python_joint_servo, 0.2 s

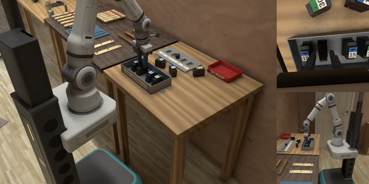R joints 0 14 130 0 36 10, 440 -1 66, -1 0 -100, -18 -98 0, 38. Torso joints 416. Base. Camera -425 -844 790, 56 57 -60, 70 -71 -3
arm.servo_j([0.005, 0.240, 2.271, 0.006, 0.637, 0.172])
arm.gripper.move(0.038)
torso.move(0.416)
base.move(0.000, 0.000, 0.000)

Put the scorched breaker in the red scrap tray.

arm.servo_j([0.005, 0.278, 2.284, 0.007, 0.588, 0.171])
